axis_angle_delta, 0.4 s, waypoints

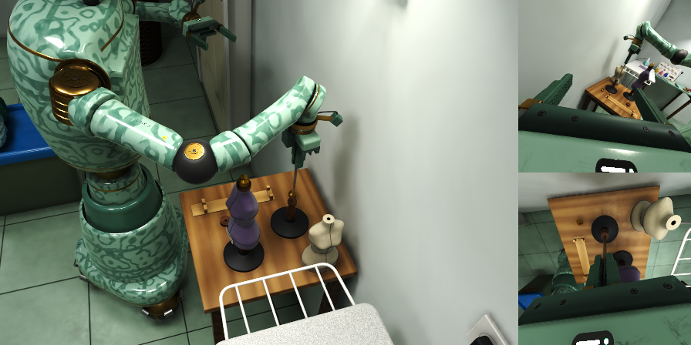R 575 -241 265, 0 0 -100, 37 -93 0, 7. L 363 252 314, 67 -74 -7, -72 -67 16, 110. Base. Camera 428 -1039 1093, 4 68 -74, 100 -3 3

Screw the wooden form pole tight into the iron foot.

right position: 0.0 0.1 -0.1; rotation: 0.01 -0.03 -1.00 11.8; gripper: 0.0
left position: 0.0 0.0 0.0; rotation: 0.03 -0.90 0.44 0.1
base: 0.0 0.0 0.0
